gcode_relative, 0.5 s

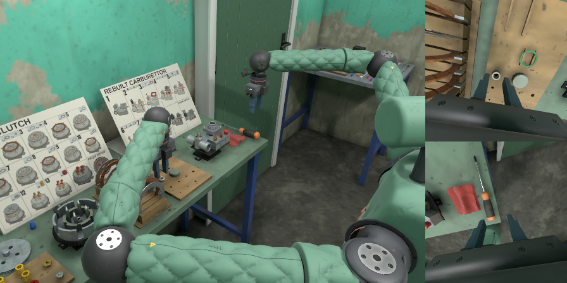R 732 -369 972, 0 0 -100, -2 -100 0, 46. L 790 152 895, 0 0 -100, -1 -100 0, 30. Base. Camera 50 835 1626, 52 -68 -52, -79 -61 2

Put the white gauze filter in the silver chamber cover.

T1 G91 G1 X0.3 Y0.1 Z-0.2
T2 G91 G1 X-0.7 Y-0.3 Z-14.7
